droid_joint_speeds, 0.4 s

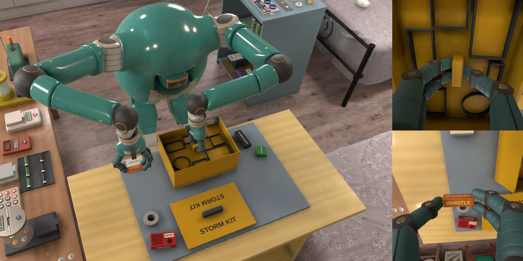R joints 138 86 -99 112 108 -83 -35, 482 -259 888, 0 0 -100, 4 100 0, 42, tips 0 -30 146, 12 29 147, -12 30 147. L joints 127 40 -86 107 -81 83 93, 419 -10 804, -3 6 -100, 100 0 -3, 11, tips 0 14 146, 12 -14 147, -12 -14 147. Torso joints 334. Base. Camera 1184 -361 1893, -59 26 -76, 37 93 3

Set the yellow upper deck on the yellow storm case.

[0.00, -0.20, 0.02, 0.02, 0.00, 0.04, 0.19, 0.79, 0.000, 0.000, 0.000, 0.000, 0.000, 0.000, 0.000, 0.000, 0.000, 0.10, 0.23, 0.04, 0.16, 0.12, 0.04, -0.05, 0.86, 0.000, 0.010, -0.001, 0.000, -0.010, 0.000, 0.000, -0.010, 0.000, 0.001, 0.000, 0.000, 0.000]
